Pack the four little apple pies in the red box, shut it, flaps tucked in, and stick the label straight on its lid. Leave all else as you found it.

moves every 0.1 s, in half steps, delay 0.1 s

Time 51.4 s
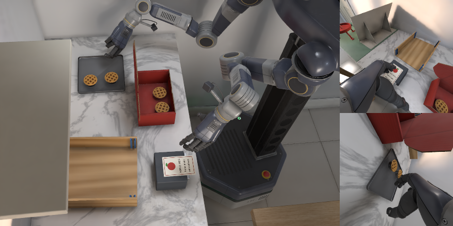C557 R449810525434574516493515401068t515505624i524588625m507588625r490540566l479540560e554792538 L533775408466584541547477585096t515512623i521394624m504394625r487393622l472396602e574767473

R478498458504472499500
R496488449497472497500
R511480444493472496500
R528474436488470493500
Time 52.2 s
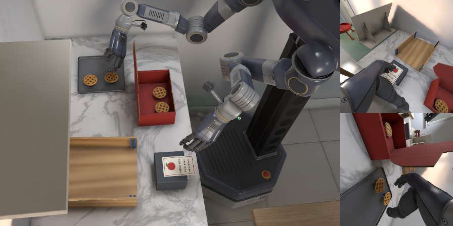C557 R455803500441579481534502406068t515505624i524588625m507588625r490540566l479540560e544786536 L533775408466584541547477585096t515512623i521394624m504394625r487393622l472396602e574767473

R512520483495492497500
R505520495
hold
hold
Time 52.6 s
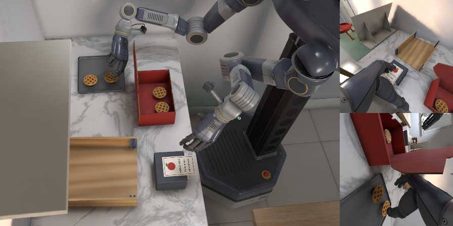C557 R456807498443579477537500407068t515505624i524588625m507588625r490540566l479540560e545787536 L533775408466584541547477585096t515512623i521394624m504394625r487393622l472396602e574767473

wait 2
R502510500
R502524501
R502538501
R502546500
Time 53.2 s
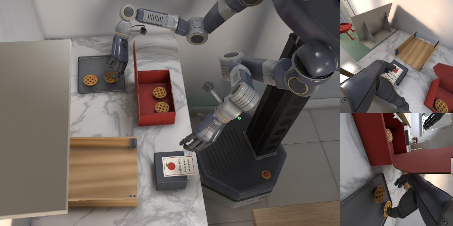C557 R456812498443579477537500407068t515505624i524588625m507588625r490540566l479540560e546787536 L533775408466584541547477585096t515512623i521394624m504394625r487393622l472396602e574767473

R502544500
R502536500
R502532500
R502528500
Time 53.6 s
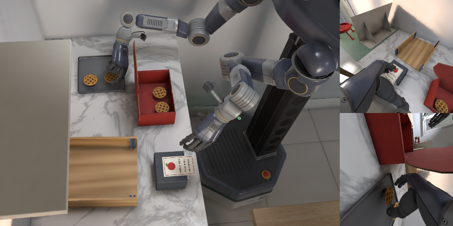C557 R456820498443579477537500407068t515505624i524588625m507588625r490540566l479540560e547788535 L533775408466584541547477585096t515512623i521394624m504394625r487393622l472396602e574767473

R502516500
hold
hold
Rt500505500i500494500m500496500
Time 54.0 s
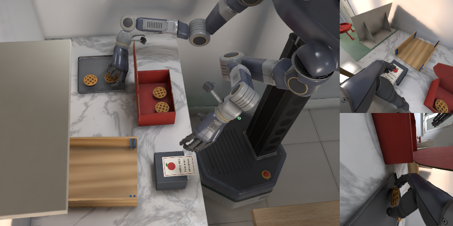C557 R456823498443579477537500407068t515505624i524588625m507588625r490540566l479540560e548789535 L533775408466584541547477585096t515512623i521394624m504394625r487393622l472396602e574767473

Rt500512500i500488500m500488500
Rt500505500i500497500m500498500l500500499
Rt500502500i500498500m500498500l500499500
Rt499500500i500499500m500499500
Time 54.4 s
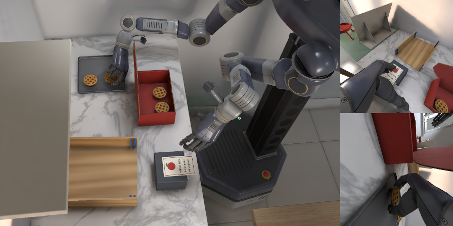C557 R456823498443579477537500407055t515512624i524582625m507583625r490540566l479539559e548789535 L533775408466584541547477585096t515512623i521394624m504394625r487393622l472396602e574767473

Rt500505500i500495500m499495499r500500498l500500499
Rr500500497l501500497
Rt500506500m500496500
R502496500i500497500m500496500r500500497l501500497
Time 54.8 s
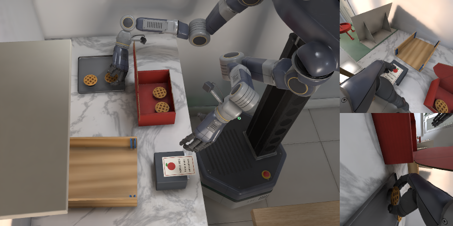C557 R456823498443579477537500407051t515514624i524578625m506580625r490540563l479539557e548789535 L533775408466584541547477585096t515512623i521394624m504394625r487393622l472396602e574767473

R502486500r500500497
R502472500t500506499m500496499l500501498
R502458500i499497500r499501498
R504450499l500501499
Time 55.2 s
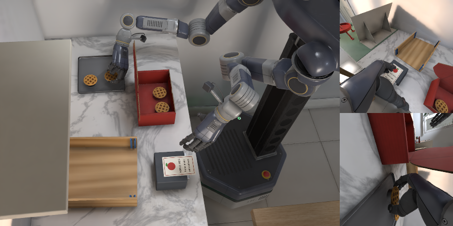C557 R456818498443579477537500407049t515515624i524577625m506579625r490540560l479540555e547788535 L533775408466584541547477585096t515512623i521394624m504394625r487393622l472396602e574767473

R504454499
R502464500
R500480500
R502492500
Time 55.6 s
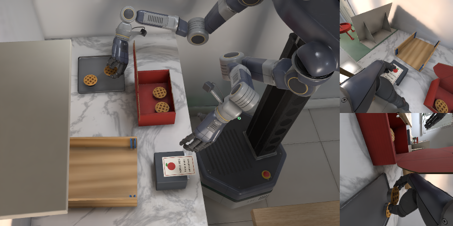C557 R456810498443579477537500407048t515515624i523577625m506579625r490541560l479540554e545787536 L533775408466584541547477585096t515512623i521394624m504394625r487393622l472396602e574767473

hold
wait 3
R501498498
hold
hold
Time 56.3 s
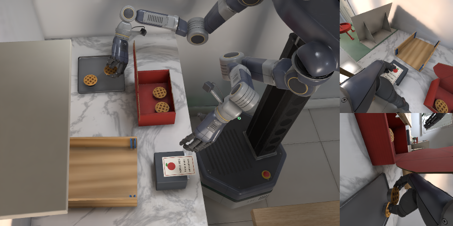C557 R456810498443579477537500407047t515516624i523577625m506578625r490541560l479540554e545787536 L533775408466584541547477585096t515512623i521394624m504394625r487393622l472396602e574767473

hold
R498494511500508500500
R492490527500518500500
R485484542500528500500t499505500i500497500m500497500r500501499l500500499
R479480552500534502500
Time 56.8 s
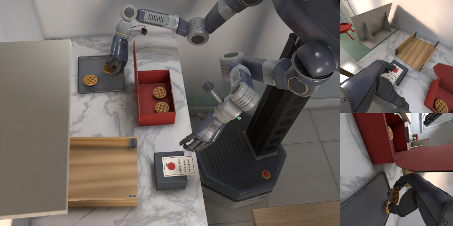C557 R455809502441579482529500404047t515516624i523577625m506578625r490541560l479540554e547788536 L533775408466584541547477585096t515512623i521394624m504394625r487393622l472396602e574767473

R478480555500536502500
R478480555500536500500
R482480554500536500500t501506499i500496499m500496499
R488478552500534500500
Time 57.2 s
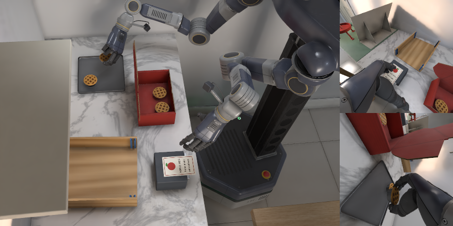C557 R450805515439579499502500400046t514516624i523576626m506578625r490542559l478540553e548789537 L533775408466584541547477585096t515512623i521394624m504394625r487393622l472396602e574767473

R497478548500528500500
R508480543500524502500
R521482538500520502500
R532480531500514500500
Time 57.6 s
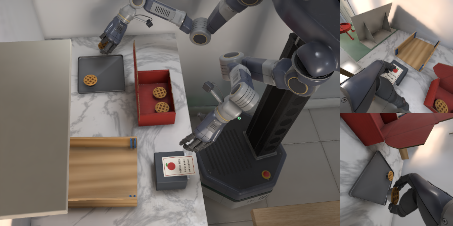C557 R450801526439579511481499402045t514516624i524575625m506577625r490542559l478540553e552791538 L533775408466584541547477585096t515512623i521394624m504394625r487393622l472396602e574767473

R545478526
R558480521
R574482518502496500500
R587480510502492500500
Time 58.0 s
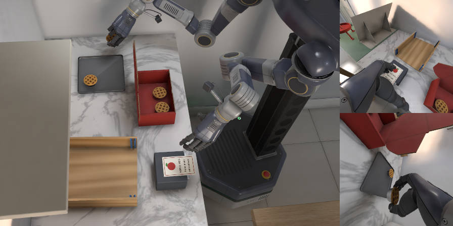C557 R460797531440579514477500403045t514516624i524575625m506577625r490542559l478540553e559794538 L533775408466584541547477585096t515512623i521394624m504394625r487393622l472396602e574767473

R593482503500488500500
R595484494500486500500
R589486485500488498500
R578488473500490498500
